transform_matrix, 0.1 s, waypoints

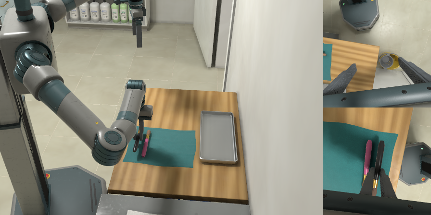R 449 -259 42, 0 0 -100, -94 33 0, 17. L 524 178 301, 0 0 -100, 0 100 0, 128. Camera 299 -1479 1128, 16 78 -60, 98 -21 0
right matrix: -0.329 -0.944 -0.002 0.449 -0.944 0.329 0.000 -0.259 0.001 0.002 -1.000 0.042; gripper: 0.017
left matrix: -1.000 0.000 -0.002 0.524 0.000 1.000 0.001 0.178 0.002 0.001 -1.000 0.301; gripper: 0.128

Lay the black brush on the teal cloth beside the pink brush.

right matrix: -0.328 -0.945 -0.002 0.448 -0.945 0.328 -0.001 -0.260 0.001 0.001 -1.000 0.040; gripper: 0.000
left matrix: -1.000 0.000 -0.001 0.524 0.000 1.000 0.001 0.178 0.001 0.001 -1.000 0.300
